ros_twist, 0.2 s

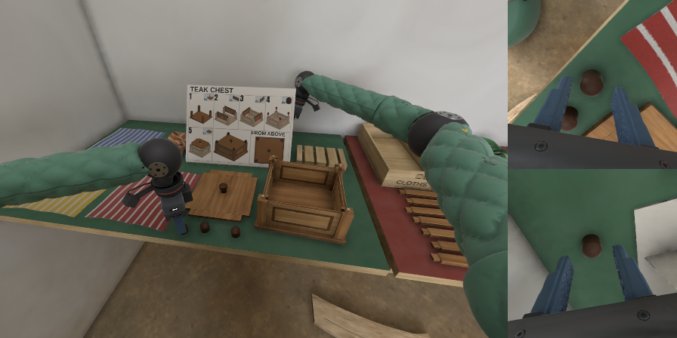R 1036 -282 62, 7 26 -96, -96 28 1, 43. L 548 139 39, 0 0 -100, 96 26 0, 43. Camera 151 -10 502, 79 -10 -60, -13 -99 0

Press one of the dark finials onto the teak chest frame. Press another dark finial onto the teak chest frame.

right_twist: {linear: {x: 0.017, y: 0.044, z: -0.059}, angular: {x: -0.03, y: -0.02, z: 0.01}}
right_gripper: {position: 0.043}
left_twist: {linear: {x: 0.000, y: 0.002, z: -0.037}, angular: {x: 0.00, y: 0.00, z: 0.00}}
left_gripper: {position: 0.043}
